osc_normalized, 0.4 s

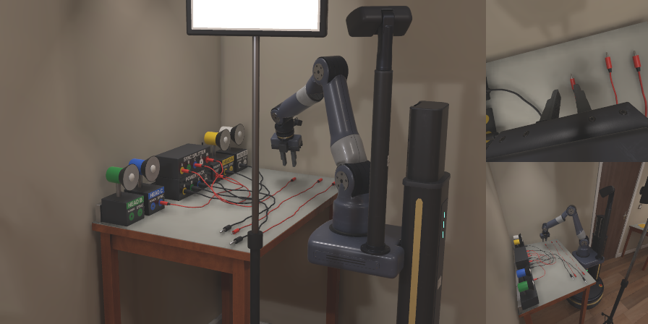R 435 -313 876, 3 -37 -93, -100 -7 0, 28. Base. Camera -654 2156 1563, 45 -86 -25, -89 -46 0

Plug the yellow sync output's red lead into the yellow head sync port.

[-0.013, -0.017, -0.137, -0.001, -0.007, -0.037, 0.49, 0.000, 0.000, 0.000]
